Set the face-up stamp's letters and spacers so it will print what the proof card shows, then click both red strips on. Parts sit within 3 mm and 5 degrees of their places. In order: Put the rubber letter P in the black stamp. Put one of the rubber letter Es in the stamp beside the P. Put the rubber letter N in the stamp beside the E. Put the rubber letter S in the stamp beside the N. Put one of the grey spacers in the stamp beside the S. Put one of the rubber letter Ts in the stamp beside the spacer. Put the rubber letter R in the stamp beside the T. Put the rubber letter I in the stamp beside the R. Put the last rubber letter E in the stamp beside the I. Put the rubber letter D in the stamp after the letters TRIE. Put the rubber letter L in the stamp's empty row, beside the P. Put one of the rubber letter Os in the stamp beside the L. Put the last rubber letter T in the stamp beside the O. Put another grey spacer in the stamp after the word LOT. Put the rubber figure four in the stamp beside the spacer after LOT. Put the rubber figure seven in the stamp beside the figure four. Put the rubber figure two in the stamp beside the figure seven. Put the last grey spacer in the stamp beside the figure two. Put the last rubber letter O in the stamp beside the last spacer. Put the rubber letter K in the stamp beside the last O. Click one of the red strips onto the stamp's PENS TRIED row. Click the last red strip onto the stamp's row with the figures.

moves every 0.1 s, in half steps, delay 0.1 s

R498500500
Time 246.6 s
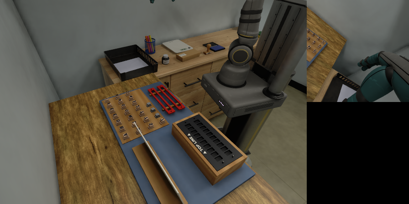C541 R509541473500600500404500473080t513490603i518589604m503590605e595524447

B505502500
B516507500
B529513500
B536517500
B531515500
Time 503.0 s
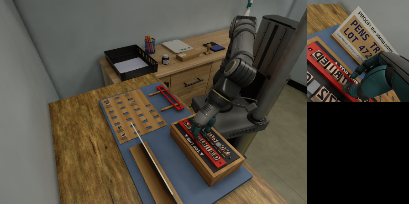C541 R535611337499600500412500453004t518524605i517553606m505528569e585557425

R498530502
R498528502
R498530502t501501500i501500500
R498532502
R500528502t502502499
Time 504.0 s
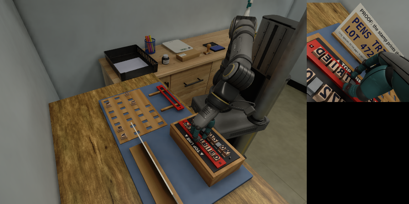C541 R535612337499600500412499453002t521526603i519555606m505528569e585557425

hold
hold
hold
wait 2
R494494515
R491490532
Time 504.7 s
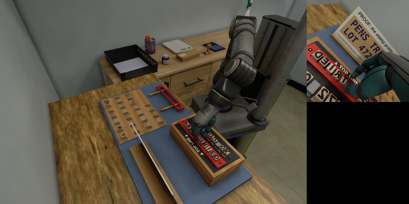C541 R536610337499600500412500453003t519525605i517553605m505528569e585557425

R482488564
R476490591
R469494616
R465498629
R464506635
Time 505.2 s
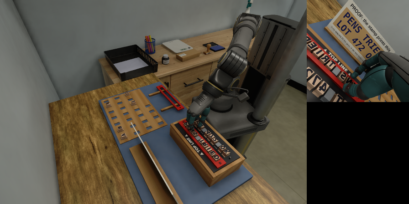C541 R532608351499600500412499453003t519525605i517553605m505528569e595557435

R463512637
R463522637
R464528635
R464534633
R464536633
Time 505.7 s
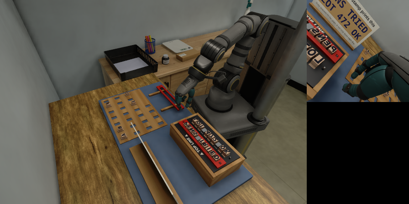C541 R525612377499600500412500453003t519525605i517553605m505528569e606560445

R464536633
R464536633
R468536622
R472536608
R480536578
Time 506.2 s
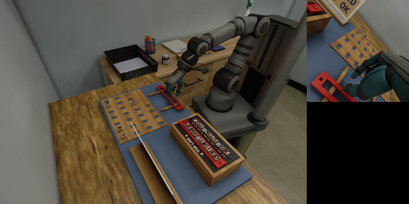C541 R518619402500600500412500453003t519525605i517553605m505528569e610563451

R485536549500502500500
R492530526
R496522511
hold
hold
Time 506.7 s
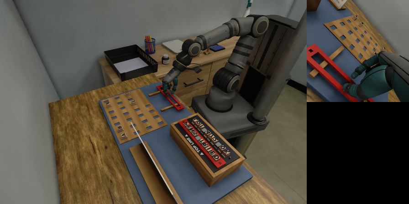C541 R516625411500600500412500453003t519525605i517553605m505528569e610563452

hold
hold
Rt500489500i500511500
hold
hold
hold
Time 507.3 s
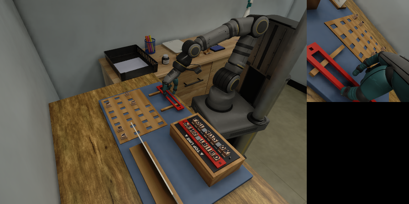C541 R516625411500600500412500453018t519515605i517563606m505528569e610563452

hold
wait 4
R496514501502498500500
R496526501
R496528501
hold
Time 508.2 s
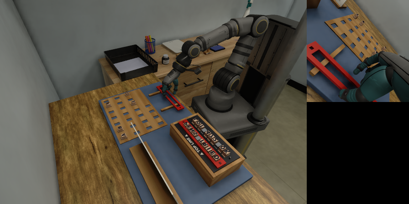C541 R516627411500600501412500453020t519514605i517564605m505528569e609563452

hold
hold
hold
Rt500504500i500496500
hold
hold
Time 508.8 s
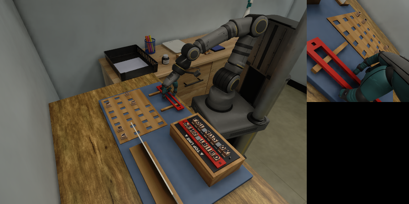C541 R516629411500600501412500453016t519516605i517562605m505528569e609562452

hold
Ri500499500
Rt500503499i501498499
Rt500504499i501497499
Rt500504499i501496499
Rt499504499
Ri500495500
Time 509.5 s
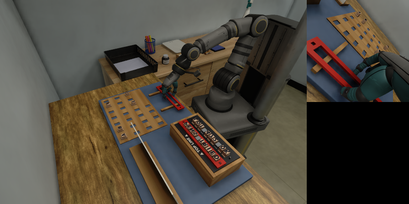C541 R516629411500600501412500453014t519518604i519560605m505528569e609562452

Rt499504500i499495500
Ri498494500
hold
hold
R498488502
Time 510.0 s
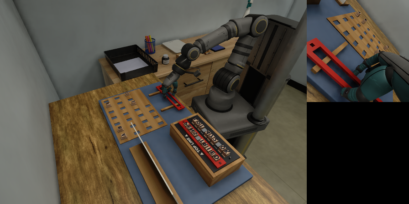C541 R516629411500600501412500453014t518517605i517559606m505528569e609562452

R498472500
R503444491
R508420476498500502500e516508510
R518400457
R527394437497500505500
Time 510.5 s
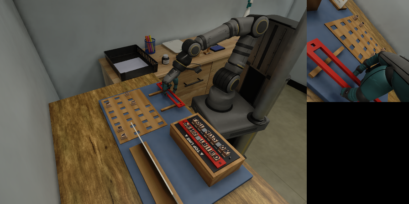C541 R516622410500600501412500453014t518517605i517559606m505528569e610563452

R537412411497500505500
R546440390
R551468373497500505500
R554488366
R556496364497500505500
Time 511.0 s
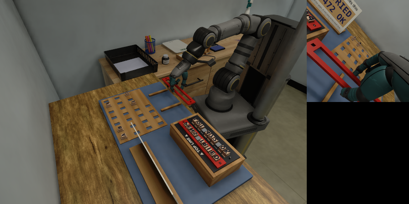C541 R524606390496600499412496453014t518517605i517559606m505528569e612563450

R558500364
R557500362494498503500
R557500362494498503500
R556502364495498505500
R556502366
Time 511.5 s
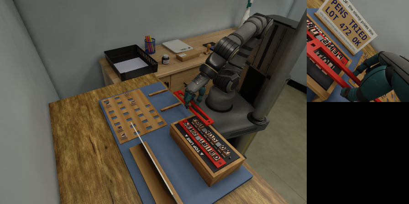C541 R535606364493600497412493453014t518517605i517559606m505528569e608560441

R550504381497500505500
R541506400496500503500
R528512433495500505500
R516518461
R505518483
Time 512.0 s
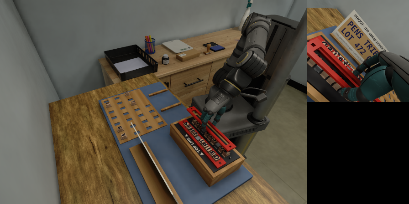C541 R544607343490599496412489453014t518517605i517559606m505528569e600558432

R501514494
R498508500
hold
hold
hold
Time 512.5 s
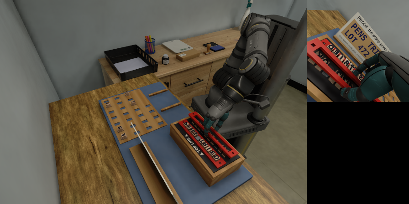C541 R545610342489599495413488453014t518517605i517559606m505528569e600558432

R498500500498502502500
R498502500496502503500
R498506500
R498508500
R498508500
